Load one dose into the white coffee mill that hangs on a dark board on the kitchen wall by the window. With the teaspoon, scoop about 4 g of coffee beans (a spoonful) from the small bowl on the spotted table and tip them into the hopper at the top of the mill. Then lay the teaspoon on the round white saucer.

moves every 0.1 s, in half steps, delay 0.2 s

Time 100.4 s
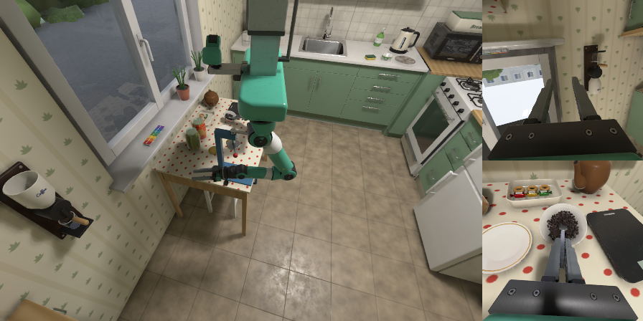C547 R488778625430553548557501582008e529723539 L438719426401510500500500400038e561713428

hold
hold
hold
hold
hold
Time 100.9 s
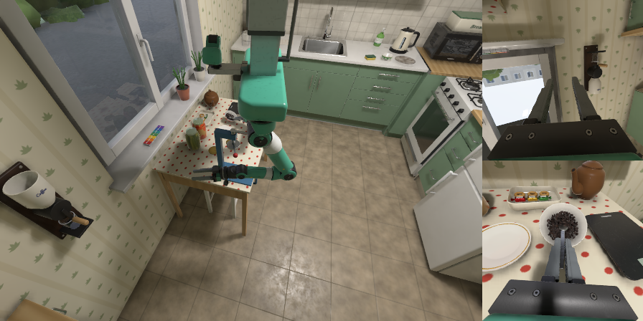C547 R489779624427546551557500582008e530723539 L438719426401510500500500400038e561713428

R500500500502498501500
R500502500506498505500
R498502501507496510500
R498502501510498514500
R496502501511498516500
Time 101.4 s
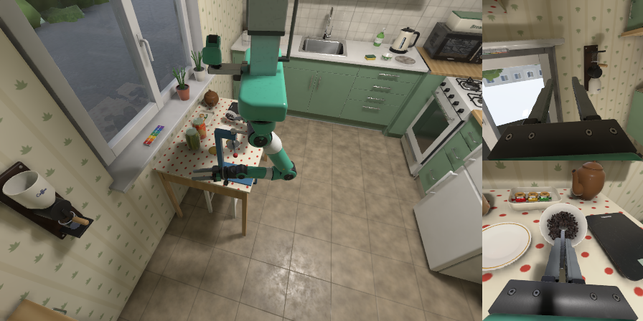C547 R489779624427545551557500582008e530723540 L438719426401510500500500400038e561713428

R498500501511500516500
R498500501511500516500
R499498502510500514500
R499498502508500512500
R497496503507500510500
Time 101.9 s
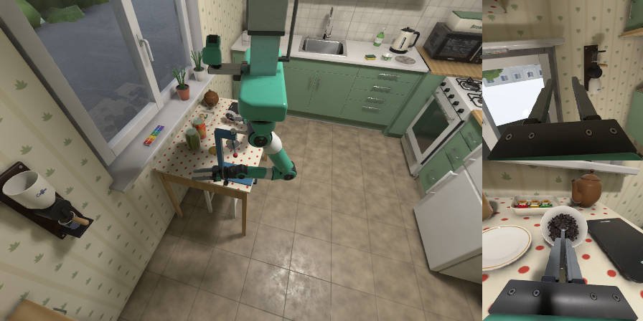C547 R489779624422533553556500583008e531722544 L438719426401510500500500400038e561713428

R497494503505500509500
R497494503504500507500
R497494503
R497494503
R497492503500500500500
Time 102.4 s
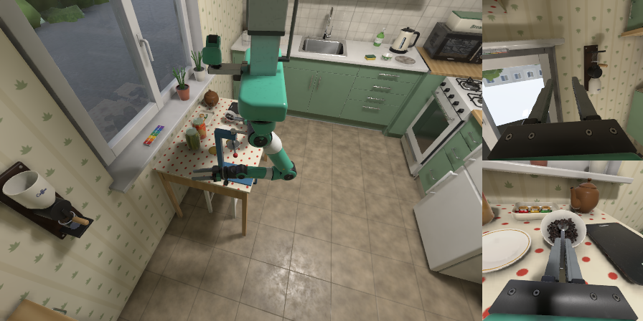C547 R488778625420526554556500583008e532721548 L438719426401510500500500400038e561713428

R495492504499500498500
R493490504496500495500
R491490505496500493500
R489488505495500491500
R489488505495500491500
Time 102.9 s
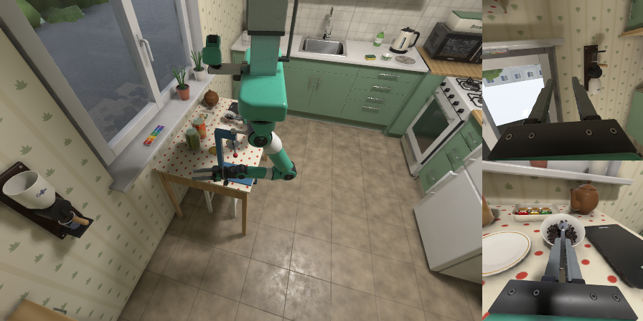C547 R487777625420526554556500583008e532721547 L438719426401510500500500400038e561713428

R491484505
R493480504497502497500
R495480504
R495482504
R497488503500500500500
